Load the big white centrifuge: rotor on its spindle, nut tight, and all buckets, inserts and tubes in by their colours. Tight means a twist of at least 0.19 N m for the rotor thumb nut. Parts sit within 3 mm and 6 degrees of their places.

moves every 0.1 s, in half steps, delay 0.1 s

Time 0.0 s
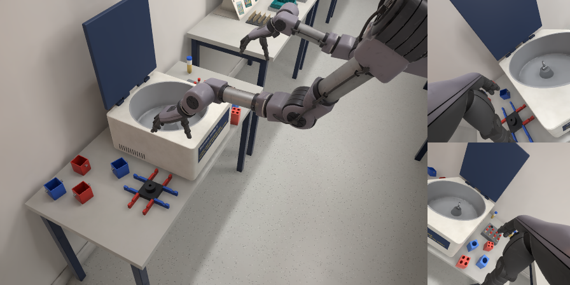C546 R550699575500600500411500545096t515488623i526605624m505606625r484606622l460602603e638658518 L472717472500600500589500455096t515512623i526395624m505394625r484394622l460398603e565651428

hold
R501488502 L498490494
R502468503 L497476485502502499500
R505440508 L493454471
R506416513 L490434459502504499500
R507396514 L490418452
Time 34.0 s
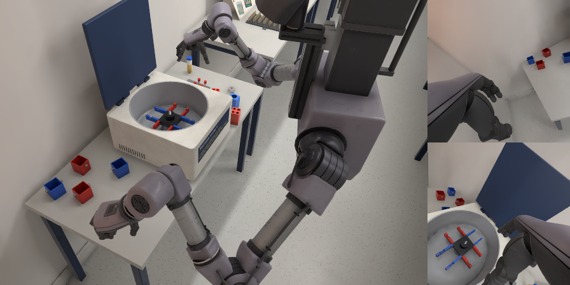C546 R485698558500600500402500519096t515488623i526605624m505606625r489540569l473537563e562712556 L447698361500600500598500481055t515488624i524418625m505418625r489460566l473463559e519712335

R503504505500502500500t500503501i500498501m500497500l500500496
R513514521500504500500t500506501i499494501m500494500
R524528539500510500500t500509501i499491501m500491500l500501498
R535546561501518497500t500510501i499490500m500489500
R541560576504526494500t500510500i499490500m500489500
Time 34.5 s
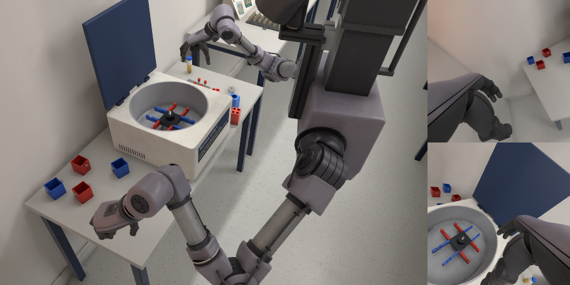C546 R489702564500600500403500525088t515495624i525597626m505599625r489540566l473537559e571708562 L447698361500600500598500481055t515488624i524418625m505418625r489460566l473463559e519712335

R542568587507534487500t500511500i499490500m500489500
R542574591509538482500t500511500i499490500m500489500
R542576591510542484500t500509500i500495500m500495500
R545578594509544487500t499500500i500501500m500499500
R547578593509542491500t500501500i500499500m500499500
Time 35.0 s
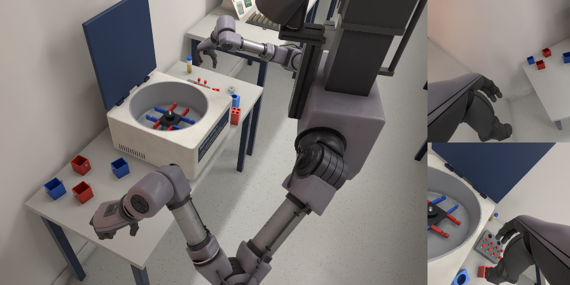C546 R501722589514599504418509556059t515510625i524584626m505585625r489540566l473538559e591700569 L447698361500600500598500481055t515488624i524418625m505418625r489460566l473463559e519712335

R546578591508540494500t500510499i500494499m500494499r500500499
R550578589507540496500t500499500i500501500m500499500r500500501
R551580586507540501500t500499500i500499500m500499500r500500501
R553582587507538505500t500496500i500501500
R554584585505532509500
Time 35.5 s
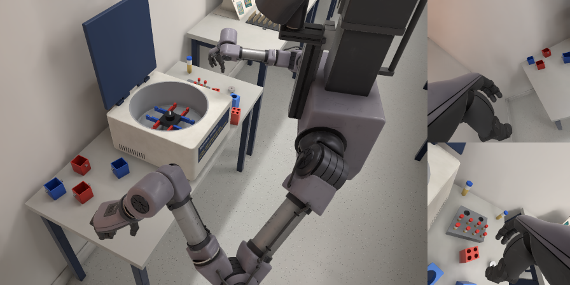C546 R515743613519598503445508583057t515511625i524584625m505583625r489540567l473538559e598702568 L447698361500600500598500481055t515488624i524418625m505418625r489460566l473463559e519712335

R555586582503528514500r500500499
R558592578500526518500
R560594570500522522500
R557598563498520523500
R542598553500520513500
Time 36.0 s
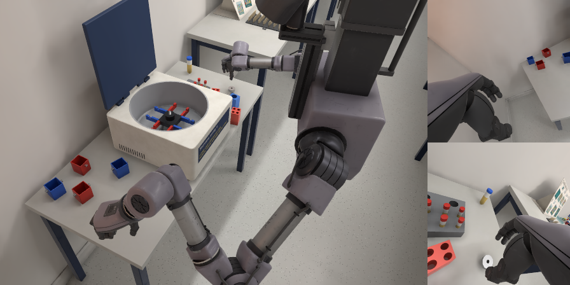C546 R530767635504600501466501594056t515511624i524583625m505582625r489540566l473538559e604704566 L447698361500600500598500481055t515488624i524418625m505418625r489460566l473463559e519712335

R524594535500518504500
R506576512501510502500
R501554502500506500500
R499526498
R497508499502500499500
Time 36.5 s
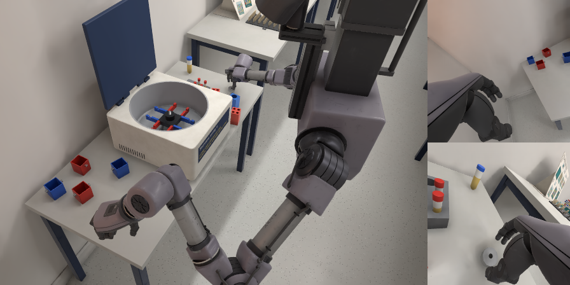C546 R535786641500600499477501597056t515511624i524583625m505582625r489540566l473538559e594717558 L447698361500600500598500481055t515488624i524418625m505418625r489460566l473463559e519712335

hold
hold
R499500498
hold
hold
R500510500t500501500i500499500m500499500
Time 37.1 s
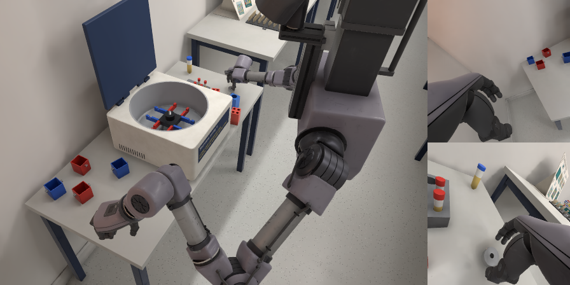C546 R534787641500600500477500597056t515511624i524583625m505582625r489540566l473538559e593717558 L447698361500600500598500481055t515488624i524418625m505418625r489460566l473463559e519712335

R500518500t500505500i500495500m500496500
R499524498m500495500
R500526500t500505500i500495500m500495500
R500522500t500504500i500495500m500495500
R500514500t500504500i500495500m500495500
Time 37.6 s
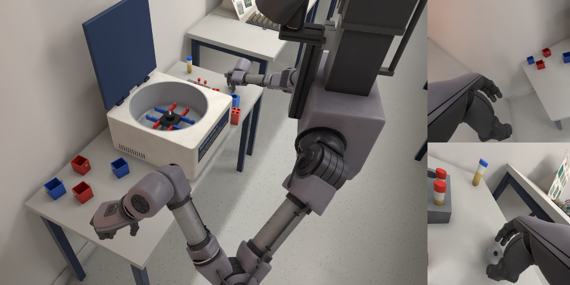C546 R534792641500600500477500597046t515516624i523577625m505577625r489540566l473538559e589720555 L447698361500600500598500481055t515488624i524418625m505418625r489460566l473463559e519712335

Rt500504500i500495500m500495500
Rt500504500i500496500m500495500
Rt500504500i500496500m500495500
Rt500504500i500496500m500495500
Rt500501500i500501500m500499500
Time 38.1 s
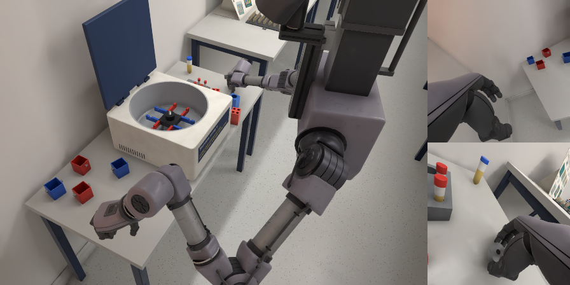C546 R534793641500600500477500597036t515520624i523571625m505570625r489540566l473538559e588720555 L447698361500600500598500481055t515488624i524418625m505418625r489460566l473463559e519712335

Rt500506499i500498500m500498499
Rt501512498i500496499m500496498r500500497l500500497
Rt501515497i499493499m500494498
R500498500500498500500r500500497
R500482500t501515497i499492498m500492498r500500497l500500498
R500464500500496500500t501514497l500500498
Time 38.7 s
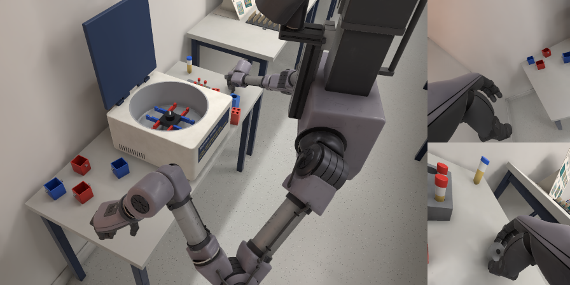C546 R534793641500600500476500597033t515522624i523571625m505570625r489540563l473538556e588720555 L447698361500600500598500481055t515488624i524418625m505418625r489460566l473463559e519712335

R496440496500484500500r500500497l500500498
R487422487500472500500r500501497l500501498
R469410471500460496500
R451406453499452489500t501515497r500501497l500501498
R434410437497448481500
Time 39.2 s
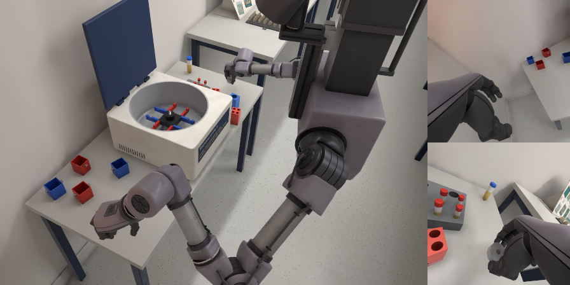C546 R530774636503600501454500589033t515522624i523570625m505569625r488541558l473539553e602710563 L447698361500600500598500481055t515488624i524418625m505418625r489460566l473463559e519712335

R424420431495444478500
R426430430490440480500r500501499l500501499
R432436427486434485500
R438442426483430493500
R443450428484430499500
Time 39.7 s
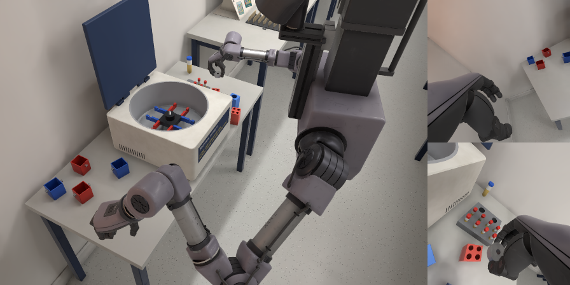C546 R512754617519598501415516550033t515522624i523570625m505569625r488542556l472540552e598702568 L447698361500600500598500481055t515488624i524418625m505418625r489460566l473463559e519712335

R448456428485430505500
R449458425486430512500
R450460424490434516500
R450464420492434520500
R450468415494432519500
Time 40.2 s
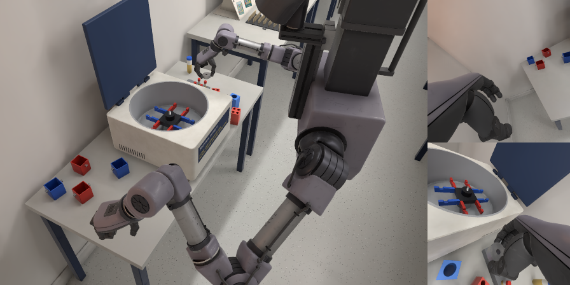C546 R498743597510599501401510486033t515522624i523570625m505569625r488542556l472540552e591701569 L447698361500600500598500481055t515488624i524418625m505418625r489460566l473463559e519712335

R445468414496432518500
R435472412496432511500
R428478411497432504500
R423482407498432501500
R422486403500432500500
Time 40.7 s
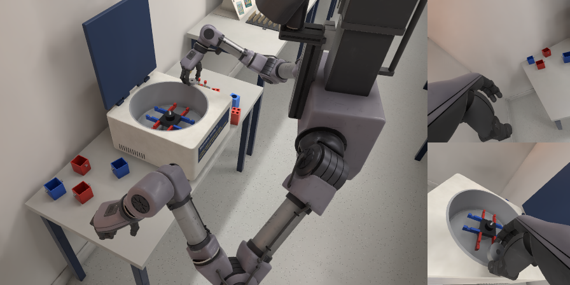C546 R481736573500600500429500429033t515522624i523570625m505569625r488542556l472540552e569710560 L447698361500600500598500481055t515488624i524418625m505418625r489460566l473463559e519712335

R423496400500436504500
R426510403499444507500
R437530420501452502500
R449544439503458496500
R469544462502468495500
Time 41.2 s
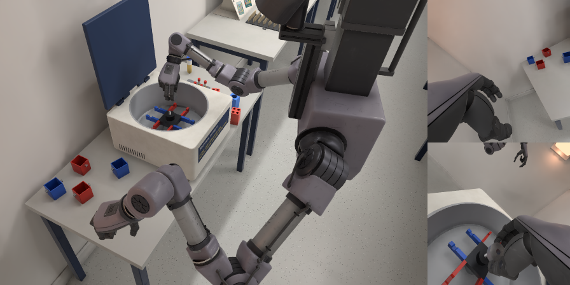C546 R462739548498600499476499403033t515522624i523570625m505569625r488542556l472540552e535709537 L447698361500600500598500481055t515488624i524418625m505418625r489460566l473463559e519712335

R490538485503482496500
R499526498502492499500
hold
hold
hold
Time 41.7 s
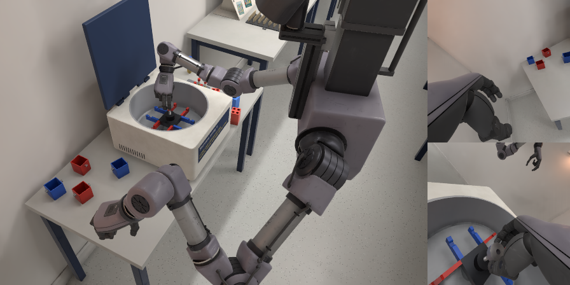C546 R459746545500600500489500401033t515522624i523570625m505569625r488542556l472540552e527705530 L447698361500600500598500481055t515488624i524418625m505418625r489460566l473463559e519712335

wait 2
R500500500
R500502500
R502506499
R502510499
R500510500
R500508500
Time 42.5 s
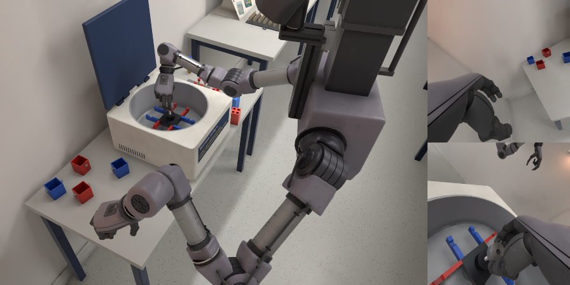C546 R459747545500600500488500401033t515522624i523570625m505569625r488542556l472540552e527705530 L447698361500600500598500481055t515488624i524418625m505418625r489460566l473463559e519712335

R500508500501500502500
R502510499
R502510499
R500508500
R500508500501500502500
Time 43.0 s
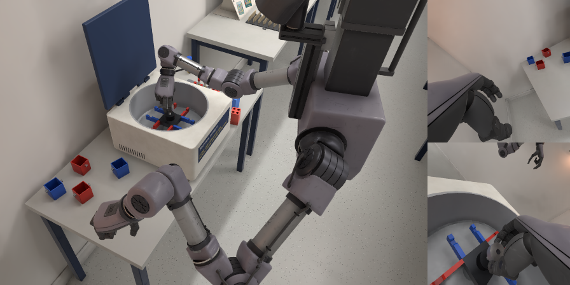C546 R460750545499600500488500401033t515522624i523570625m505569625r488542556l472540552e528706530 L447698361500600500598500481055t515488624i524418625m505418625r489460566l473463559e519712335

R500510500
R502510499
R500508500
R500508500
R500508500
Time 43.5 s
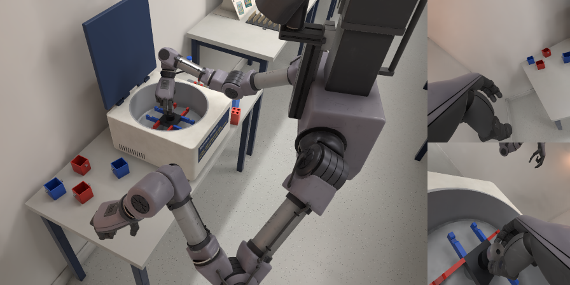C546 R460753545499600501488500401033t515522624i523570625m505569625r488542556l472540552e528707530 L447698361500600500598500481055t515488624i524418625m505418625r489460566l473463559e519712335

R500510500
R500510500
R499508498
R499506498
R500500500
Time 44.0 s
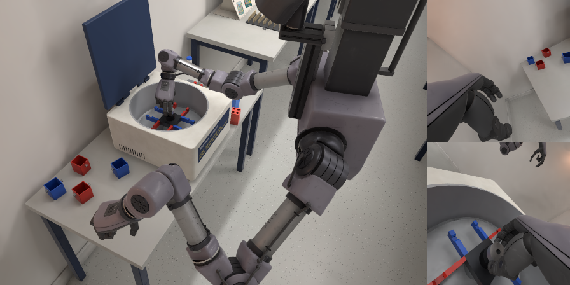C546 R460755545498600501488500401033t515522624i523570625m505569625r488542556l472540552e528707529 L447698361500600500598500481055t515488624i524418625m505418625r489460566l473463559e519712335

hold
hold
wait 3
R502500499500520500500
R500500500500542500500
R500502500500566500500
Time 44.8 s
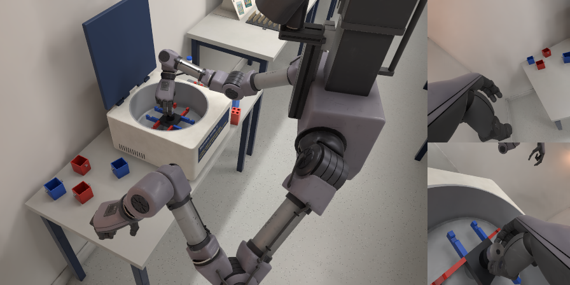C546 R460755545499600501482501402033t515522624i523570625m505569625r488542556l472540552e530710530 L447698361500600500598500481055t515488624i524418625m505418625r489460566l473463559e519712335

R500502500500588500500
R501502502500596500500
R501502502500598500500t503515497i500494499r500501500l500501499
R501502502501600502500
R501502502501598502500
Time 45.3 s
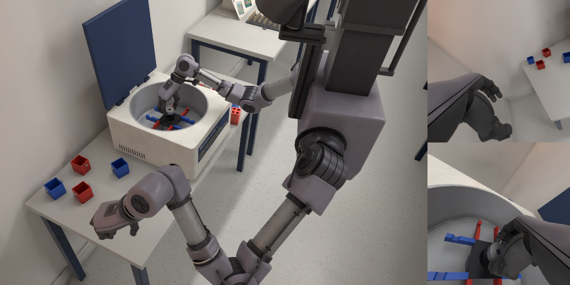C546 R459755545500600501418501443033t514522624i523570625m505569625r488542556l472540551e549727529 L447698361500600500598500481055t515488624i524418625m505418625r489460566l473463559e519712335

R502502499500600500500
R501502502500600500500
R501502502502600499500
R503502501502598499500
R503502501502600499500
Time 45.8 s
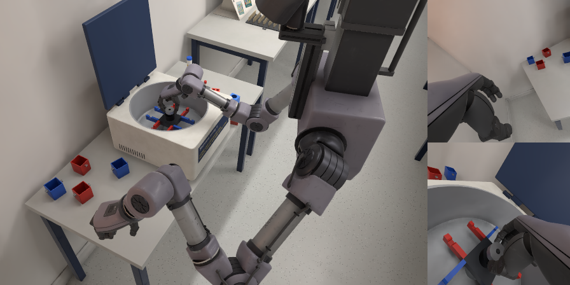C546 R459755545500600500405500532033t516522624i523571625m505570625r488543556l472541551e553736511 L447698361500600500598500481055t515488624i524418625m505418625r489460566l473463559e519712335

R503502501503600496500
R502502499503598496500
R502502499501598497500
R502502499501600497500t500514497i499492499m500492497
R502502499501600497500
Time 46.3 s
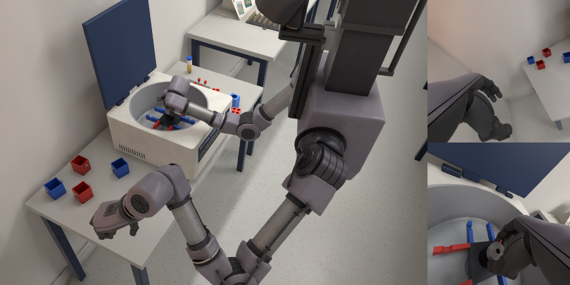C546 R460755545501600500470501595033t517522624i523571625m505569625r488543556l472541551e541731496 L447698361500600500598500481055t515488624i524418625m505418625r489460566l473463559e519712335

R502502499500598500500
R502502499500598500500
R502502499500598500500
R502502499499592498500
R504502500499556498500
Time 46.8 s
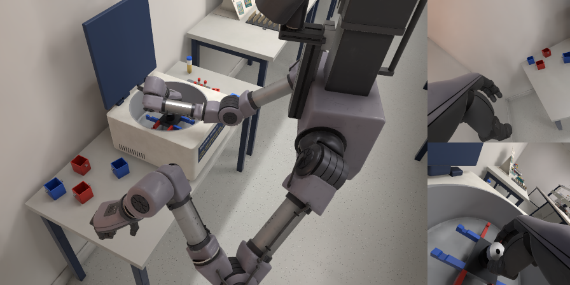C546 R459755545500600499559500580033t516522624i523571626m505569625r488543556l472541551e521712499 L447698362500600500598500481055t515488624i524418625m505418625r489460566l473463559e519712335

hold
R504500498
hold
R502500499t499515496m500493498
hold
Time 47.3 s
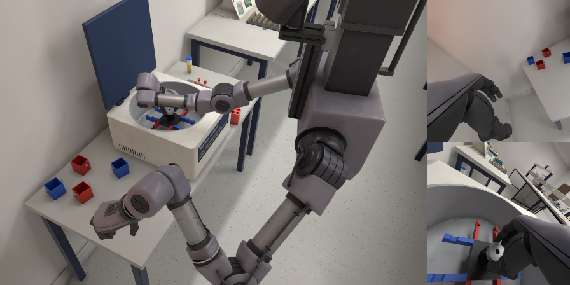C546 R460755545501600499577500563033t516521624i523570626m505569625r488543556l472541551e516703502 L447698361500600500598500481055t515488624i524418625m505418625r489460566l473463559e519712335

R502500499500500500500
hold
Rt499513497i500495498m500495498
R502502499500494500500t500506499i500498499m500498499
R502502499500486500500t500499500i500501500m500501500
R501502497501456502500
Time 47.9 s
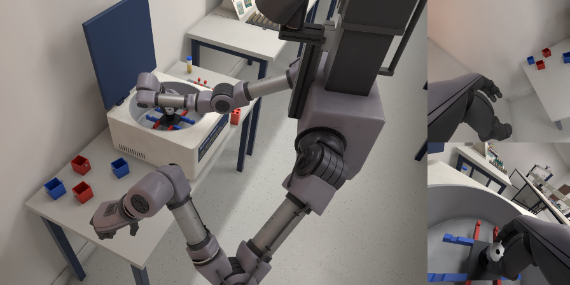C546 R460755545501600499576500565034t516521624i523570625m505569625r488543556l472541551e516703502 L447698361500600500598500481055t515488624i524418625m505418625r489460566l473463559e519712335

R499502498499420503500i500501500m500501500
R501502497501402502500t500499500m500501500
R500500500501396502500t500497500i500502500m500502500
R498500501501396502500t500494500i501506500m500507500r500499502l500499502
R500500500501398502500t500496500i501507500m500508500r500499505l501498505
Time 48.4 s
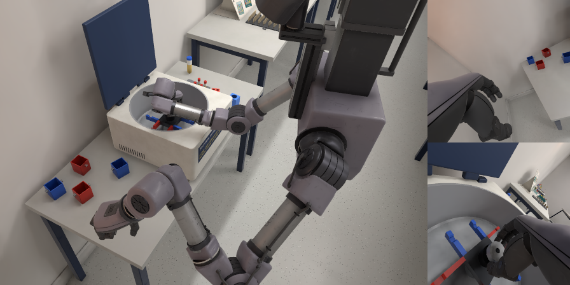C546 R460755545500600499507501600039t516519624i523574626m505572625r488543556l472541551e531723496 L447698361500600500598500481055t515488624i524418625m505418625r489460566l473463559e519712335

R502500499503400501500t499498500i500504500r500499505l501497505
R500500500503398501500m500502500r500499505l500498506
R501500502500400500500i500499500m500499500r500499505
R501500502498398501500i500499500r500499504l500500503
R500500500498400501500r500499503
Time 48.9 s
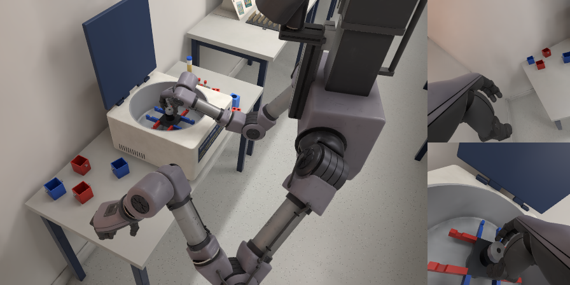C546 R460755545501600500422501563048t515515624i523578626m505578625r489541564l473538558e548735501 L447698361500600500598500481055t515488624i524418625m505418625r489460566l473463559e519712335

R500500500498398501500
R501500502498398501500
R501498502498400501500
R501500502498398501500
R501500502497398499500
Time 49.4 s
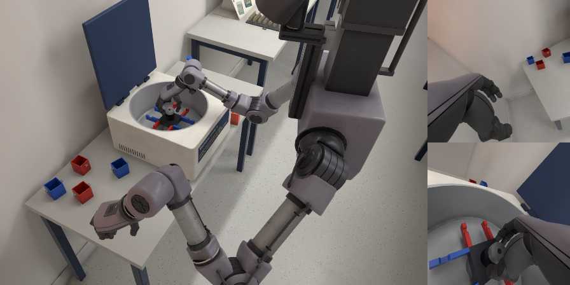C546 R460755544500600501407501463047t515516624i523578626m505578625r489540566l473538559e552730526 L447698361500600500598500481055t515488624i524418625m505418625r489460566l473463559e519712335

R501498502497398499500
R501498502497398499500
R501500502499398498500
R498500501499400498500
R497498499500416500500
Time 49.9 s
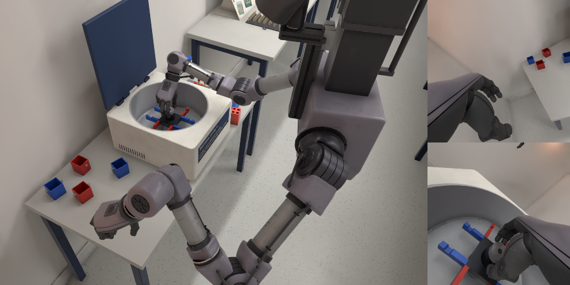C546 R460756545500600501468501405047t515516624i523578626m505578625r489540566l473538559e537716531 L447698361500600500598500481055t515488624i524418625m505418625r489460566l473463559e519712335

R499496498500434500500
R504498498499460498500
R502498499501486497500
hold
hold
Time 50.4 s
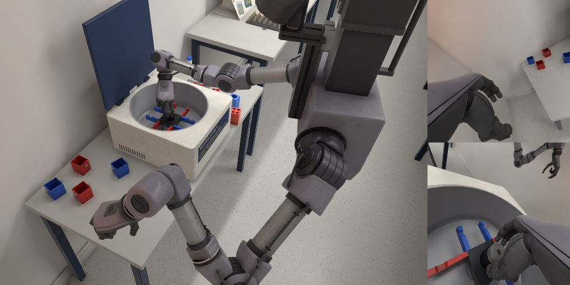C546 R460755545500600500509500400047t515516624i523578626m505578625r489540566l473538559e521698527 L447698361500600500598500481055t515488624i524418625m505418625r489460566l473463559e519712335

Rt500501500i500498500m500499500
R500500500500502500500t500505500i500495500m500495500
Ri499494500
R501500502500504500500t500505500i499494500m500495500
R500500500500506500500t500499500i499494500m500495500
R500502500500512500500i499494500m500495500
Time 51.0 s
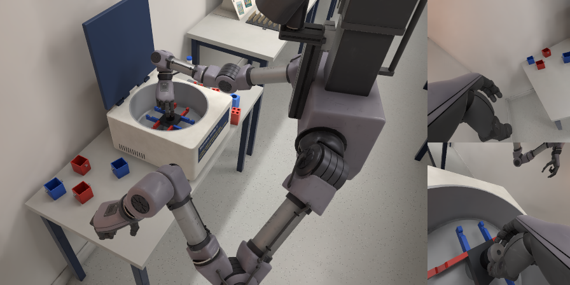C546 R460755545500600500507500400038t515519624i523572626m505573625r489540566l473538559e522699528 L447698361500600500598500481055t515488624i524418625m505418625r489460566l473463559e519712335

R500502500500540500500i500496500m500495500
R500500500500568500500t500503499i500498499m500499499
R501500502500586500500t501509499i500495499m500497499r500500499l500500499
R499500503500598500500t501514498i499493498m500494498r500500497l500500497
R498500501501604502500t502514498i499492498m500492497
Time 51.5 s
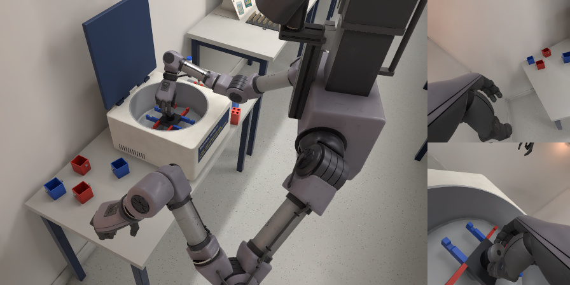C546 R460755544501600501462501407035t515520624i522568625m505570625r489540566l473538559e535715530 L447698361500600500598500481055t515488624i524418625m505418625r489460566l473463559e519712335

R498500501501610502500t501514498i499490498m500491497r500500497
R498500501499608503500m500491497r500500497l500500498
R496500502499608503500l500500498
R499502503501608502500r500500497l500500498
R499502503502608499500t502514497r500501497l500501498
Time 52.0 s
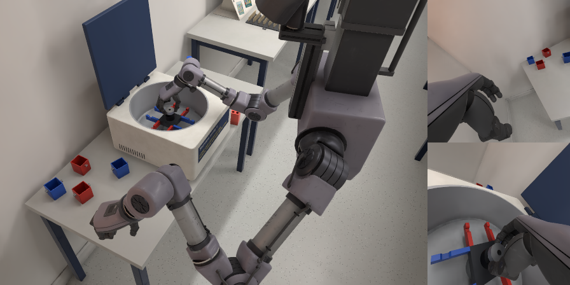C546 R459755544501600500402501482033t514521624i522568626m505569625r489540561l473538555e553732522 L447698361500600500598500481055t515488624i524418625m505418625r489460566l473463559e519712335

R499500503502610499500
R500502504502606499500r500501498l500501498
R502502504502606499500
R501500502502606499500r500501498l500501498
R501502502501606497500
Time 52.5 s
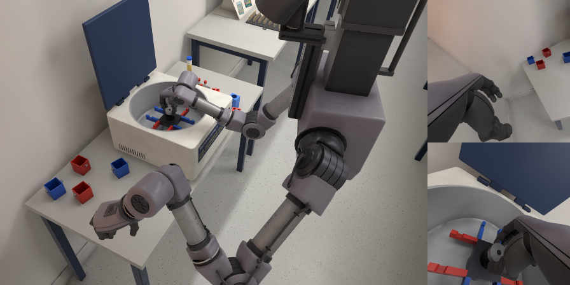C546 R459755545500600499434501575032t515521624i522568626m505569625r488541557l473539552e547735500 L447698361500600500598500481055t515488624i524418625m505418625r489460566l473463559e519712335

R501502502501608497500
R503500501501608497500
R503500501502606499500
R503502501502606499500
R502502499500602500500
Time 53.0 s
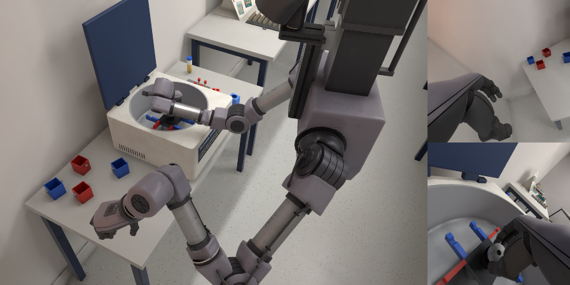C546 R459755545500600500528500596032t515521624i522568626m505569625r488542556l472540551e529720497 L447698362500600500598500481055t515488624i524418625m505418625r489460566l473463559e519712335

R502500499500588500500
R502500499499546498500
R502500499497514499500
Rt502510498i499493498m500494498r500501500l500501500
R502500499500500500500t502511498
